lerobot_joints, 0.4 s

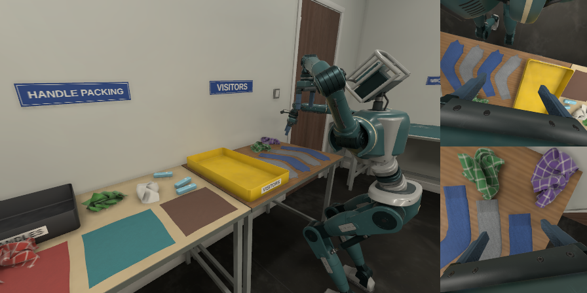R joints 96 30 -87 74 -91 81 8, 607 -148 920, 25 14 -96, 58 -81 4, 110. L joints -4 137 50 106 -30 105 -131, 275 220 1171, 0 0 -100, 0 100 0, 110. Torso joints 276. Base. Camera -257 1186 1287, 75 -59 -30, -62 -78 -2
{"right_j1.pos": 96.1, "right_j2.pos": 30.4, "right_j3.pos": -87.3, "right_j4.pos": 73.7, "right_j5.pos": -90.8, "right_j6.pos": 80.9, "right_j7.pos": 7.7, "right_grip.pos": 100, "left_j1.pos": -3.8, "left_j2.pos": 137.2, "left_j3.pos": 49.7, "left_j4.pos": 106.1, "left_j5.pos": -30.4, "left_j6.pos": 104.6, "left_j7.pos": -131.3, "left_grip.pos": 100, "t1.pos": 275.6, "forward.pos": 0.0, "left.pos": 0.0, "turn_left.pos": 0.0}

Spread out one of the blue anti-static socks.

{"right_j1.pos": 91.7, "right_j2.pos": 32.2, "right_j3.pos": -83.5, "right_j4.pos": 74.7, "right_j5.pos": -96.0, "right_j6.pos": 80.0, "right_j7.pos": 17.4, "right_grip.pos": 100, "left_j1.pos": -3.8, "left_j2.pos": 137.2, "left_j3.pos": 49.7, "left_j4.pos": 106.2, "left_j5.pos": -30.4, "left_j6.pos": 104.5, "left_j7.pos": -131.3, "left_grip.pos": 100, "t1.pos": 276.0, "forward.pos": 0.0, "left.pos": 0.0, "turn_left.pos": 0.0}
